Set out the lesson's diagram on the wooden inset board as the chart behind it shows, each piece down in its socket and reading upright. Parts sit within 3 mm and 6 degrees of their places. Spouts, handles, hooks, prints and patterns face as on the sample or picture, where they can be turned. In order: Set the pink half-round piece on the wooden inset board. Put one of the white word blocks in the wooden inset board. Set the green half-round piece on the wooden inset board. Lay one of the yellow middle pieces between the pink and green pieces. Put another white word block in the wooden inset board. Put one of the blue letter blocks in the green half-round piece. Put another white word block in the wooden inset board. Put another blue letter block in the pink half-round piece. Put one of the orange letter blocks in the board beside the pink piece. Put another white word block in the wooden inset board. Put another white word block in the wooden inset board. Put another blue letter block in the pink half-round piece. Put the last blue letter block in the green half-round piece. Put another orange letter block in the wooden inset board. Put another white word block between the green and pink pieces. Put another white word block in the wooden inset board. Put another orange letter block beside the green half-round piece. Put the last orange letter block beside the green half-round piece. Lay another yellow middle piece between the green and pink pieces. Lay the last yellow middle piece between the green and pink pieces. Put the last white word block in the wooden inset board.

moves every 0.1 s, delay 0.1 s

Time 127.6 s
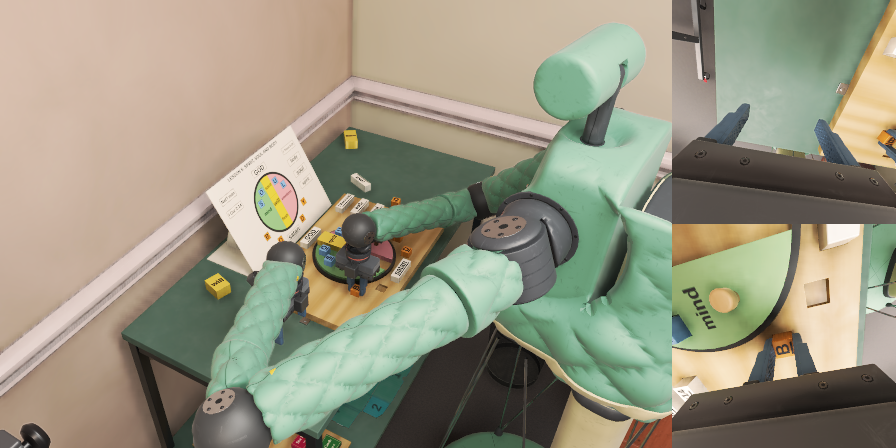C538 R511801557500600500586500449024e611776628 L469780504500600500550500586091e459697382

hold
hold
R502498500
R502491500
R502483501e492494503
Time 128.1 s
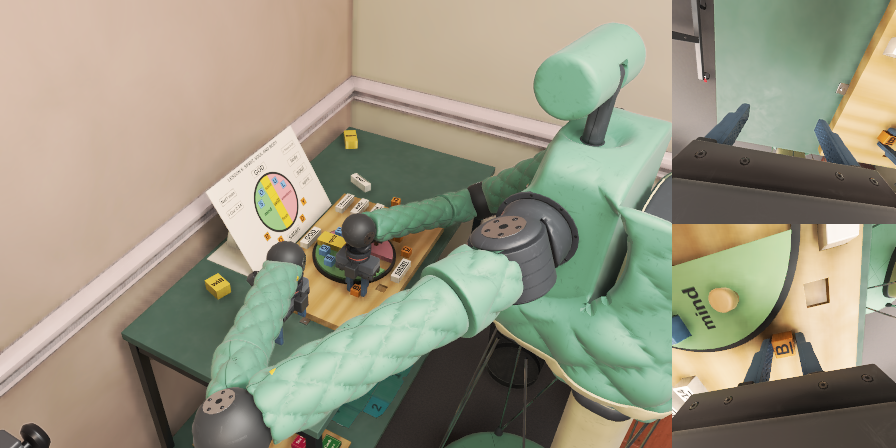C538 R511801557500600500586500449032e611776628 L469780504500600500550500586091e459697382

R503476506e493491507
R505474515500500500508e498489511
R511477531e512488519
R517483547e525485527
R521491557e535483531
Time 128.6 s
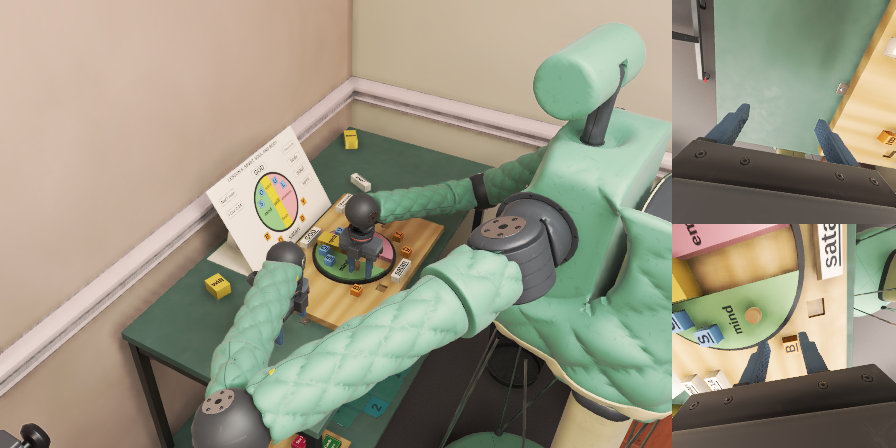C538 R514790566500600500586500449040e612772633 L469780504500600500550500586091e459697382

R521495560e540481531
R522498562e541480528
R522498563e542479526
R521499562500501500500e541479523
R522499563e541477522
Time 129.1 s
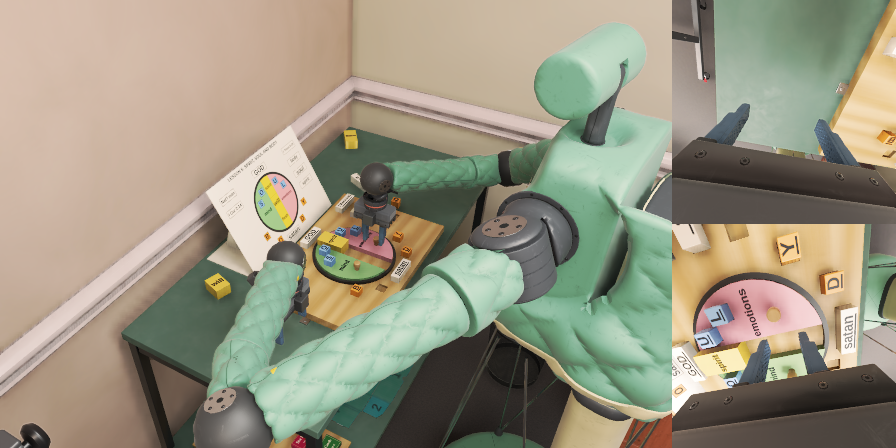C538 R526788599500600500586500449040e635761649 L469780504500600500550500586091e459697381

R522499564e540477519
R522499562e536478516
R522499564e535477515
R522499563e533478512
R522499562e529479510
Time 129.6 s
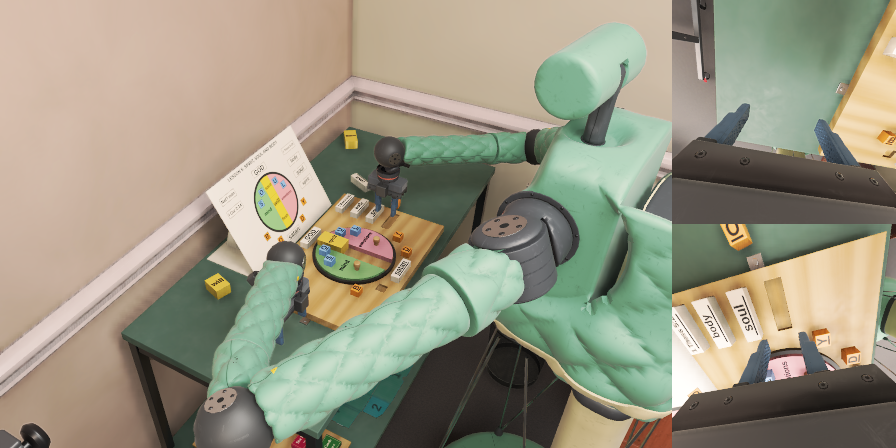C538 R537788633500600500585500448040e658749659 L469780504500600500550500586091e459697381

R521500560500501500500e526481508
R520503555e521484506
R516505546
R512510533
R507512518
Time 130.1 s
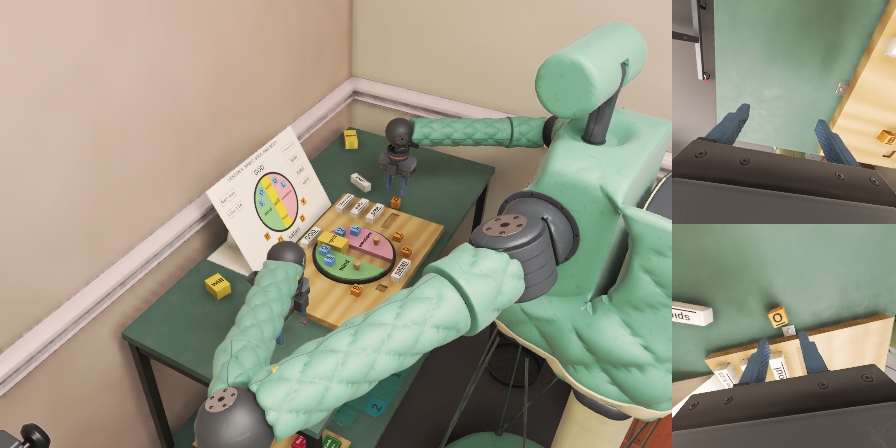C538 R547790661500600499585500447040e673738663 L469780504500600500550500586091e460697381

R504511508
R502508503
R501504499
hold
hold
